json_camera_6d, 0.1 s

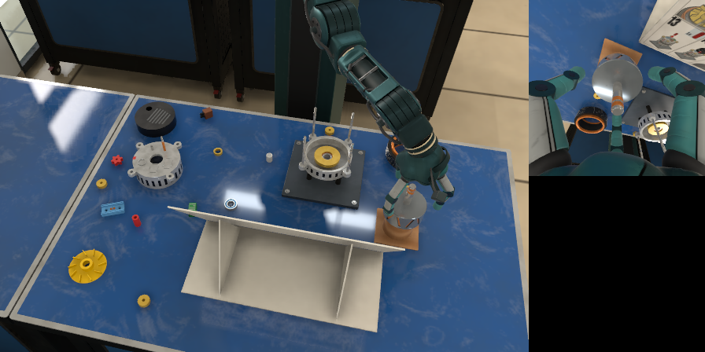R 313 43 1053, 1 62 78, -93 -29 24, 104, tips 0 -60 153, 52 30 153, -52 30 152. Base. Camera 981, -1 -63 -78
{"arm": {"position": [0.313, 0.043, 1.053], "rotation": [-0.374, 0.729, -0.574, -0.927, -0.286, 0.241], "gripper": 0.104, "thumb": [0.000, -0.060, 0.153], "index": [0.052, 0.030, 0.153], "middle": [-0.052, 0.030, 0.152]}, "base": [0.000, 0.000, 0.000]}

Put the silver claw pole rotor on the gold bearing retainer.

{"arm": {"position": [0.312, 0.044, 1.055], "rotation": [-0.374, 0.726, -0.577, -0.927, -0.283, 0.245], "gripper": 0.104, "thumb": [0.000, -0.061, 0.152], "index": [0.052, 0.029, 0.153], "middle": [-0.052, 0.030, 0.152]}, "base": [0.000, 0.000, 0.000]}
